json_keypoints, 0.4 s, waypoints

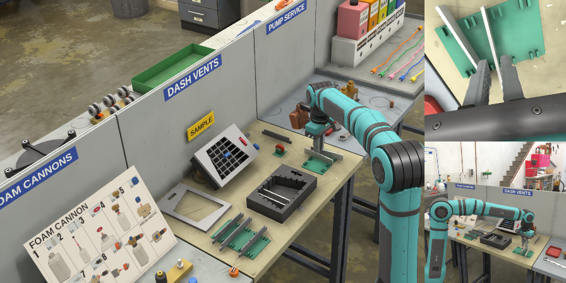R 635 -279 56, 0 0 -100, -14 99 0, 15. Camera -452 914 1234, 68 -46 -58, -60 -79 -8
{"arm": {"points": [634.7, -279.5, 176.4, 637.4, -296.8, 56.4, 632.5, -261.7, 56.4]}}

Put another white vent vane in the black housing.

{"arm": {"points": [634.1, -278.6, 150.7, 636.9, -296.0, 30.6, 631.9, -260.9, 30.7]}}
